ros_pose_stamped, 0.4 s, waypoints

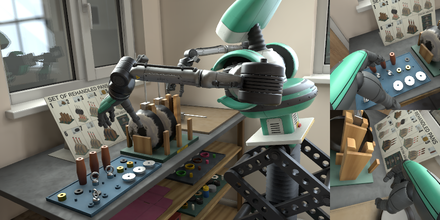R 518 -99 190, -5 6 -100, 57 82 2, 26, tips 15 18 124, 15 75 126, 7 44 74, -10 40 66, -21 39 59. L 338 483 233, 0 -42 -91, -100 0 1, 96, tips 15 12 123, 21 -106 124, 4 -106 125, -13 -107 122, -28 -104 102. Base. Camera -275 1145 490, 55 -80 -25, -83 -56 -6
right_pose: {position: {x: 0.5178, y: -0.0986, z: 0.1899}, orientation: {x: -0.299, y: -0.953, z: -0.020, w: 0.031}}
right_gripper: {position: 0.0265}
right_thumb: {thumb_x: 0.0147, thumb_y: 0.0180, thumb_z: 0.1243}
right_index: {index_x: 0.0149, index_y: 0.0750, index_z: 0.1256}
right_middle: {middle_x: 0.0066, middle_y: 0.0439, middle_z: 0.0741}
right_ring: {ring_x: -0.0098, ring_y: 0.0401, ring_z: 0.0658}
right_little: {little_x: -0.0211, little_y: 0.0392, little_z: 0.0592}
left_pose: {position: {x: 0.3377, y: 0.4825, z: 0.2326}, orientation: {x: 0.692, y: -0.688, z: 0.152, w: 0.155}}
left_gripper: {position: 0.0960}
left_thumb: {thumb_x: 0.0151, thumb_y: 0.0120, thumb_z: 0.1231}
left_index: {index_x: 0.0211, index_y: -0.1057, index_z: 0.1242}
left_middle: {middle_x: 0.0040, middle_y: -0.1062, middle_z: 0.1253}
left_ring: {ring_x: -0.0125, ring_y: -0.1069, ring_z: 0.1215}
left_little: {little_x: -0.0281, little_y: -0.1044, little_z: 0.1022}
base: {forward: 0.0000, left: 0.0000, turn_left: 0.000}

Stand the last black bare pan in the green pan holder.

right_pose: {position: {x: 0.5402, y: -0.1774, z: 0.1427}, orientation: {x: -0.071, y: -0.997, z: -0.004, w: -0.019}}
right_thumb: {thumb_x: 0.0144, thumb_y: 0.0182, thumb_z: 0.1243}
right_middle: {middle_x: 0.0066, middle_y: 0.0439, middle_z: 0.0742}
right_ring: {ring_x: -0.0099, ring_y: 0.0400, ring_z: 0.0658}
right_little: {little_x: -0.0216, little_y: 0.0393, little_z: 0.0584}
left_pose: {position: {x: 0.3378, y: 0.4825, z: 0.2326}, orientation: {x: 0.692, y: -0.688, z: 0.152, w: 0.156}}
base: {forward: 0.0000, left: -0.0002, turn_left: 0.000}
